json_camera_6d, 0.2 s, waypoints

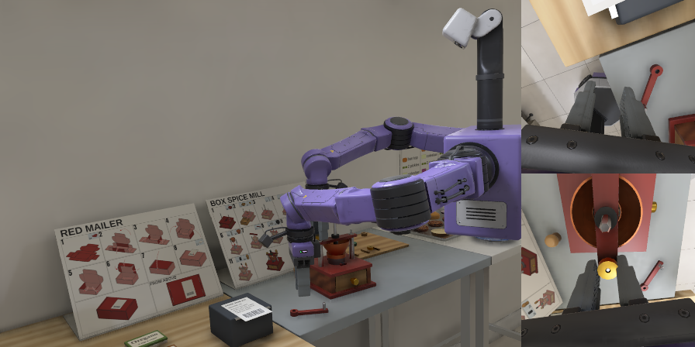R 174 181 1423, 6 99 15, 60 8 -80, 25. L 103 281 1177, 6 99 15, -6 -14 99, 34. Base. Camera 568, -7 -99 -15
{"right": {"position": [0.174, 0.181, 1.423], "rotation": [0.800, -0.137, 0.584, 0.596, 0.080, -0.799], "gripper": 0.025}, "left": {"position": [0.103, 0.281, 1.177], "rotation": [-0.996, 0.070, -0.052, -0.062, -0.144, 0.988], "gripper": 0.034}, "base": [0.000, 0.000, 0.000]}

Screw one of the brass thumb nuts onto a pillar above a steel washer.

{"right": {"position": [0.174, 0.181, 1.423], "rotation": [0.884, -0.128, 0.449, 0.462, 0.096, -0.882], "gripper": 0.000}, "left": {"position": [0.103, 0.281, 1.177], "rotation": [-0.996, 0.070, -0.052, -0.062, -0.144, 0.988], "gripper": 0.034}, "base": [0.000, 0.000, 0.000]}
